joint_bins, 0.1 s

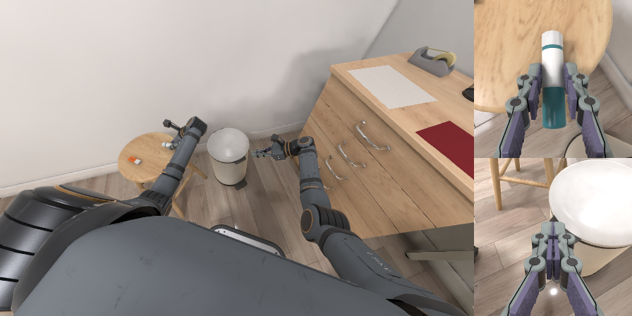R joints 32 -11 48 50 -84 82, 543 76 473, -9 85 -52, 99 11 0, 0. L joints 11 16 86 -30 -98 -92, 462 473 479, -8 70 -71, 99 11 0, 24. Torso joints 383. Camera 119 23 1103, 50 17 -85, 32 -95 0

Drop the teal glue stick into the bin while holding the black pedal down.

128 128 128 128 128 128 1 121 130 145 130 129 116 44 128
